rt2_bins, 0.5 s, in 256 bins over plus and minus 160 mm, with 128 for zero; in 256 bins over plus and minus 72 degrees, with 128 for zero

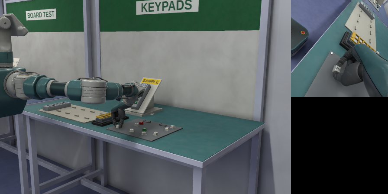R 450 -338 843, -1 0 -100, -3 100 0, 3, tips 15 34 124, 16 61 126, 7 44 67, -10 40 59, -21 40 54. Base. Camera -648 -1428 1300, 76 63 -20, 64 -77 0

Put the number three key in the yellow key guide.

0 135 138 166 127 128 77 255 128 128 128 128 127 128 128 129 125 128 129 126 128 129 126 128 128 128
